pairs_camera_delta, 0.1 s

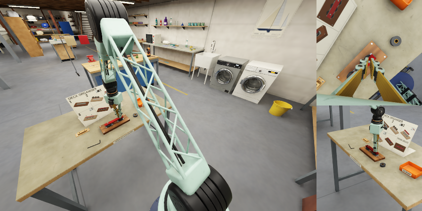R -371 94 1005, 0 79 61, 98 12 -15, 8. Base. Camera 769, 0 -79 -61

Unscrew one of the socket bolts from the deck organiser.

position x=+0 y=+0 z=+0 rotation rx=+0.0 ry=-11.6 rz=-9.1 grip=-8 | base forward=+0 left=+0 turn_left=+0.0
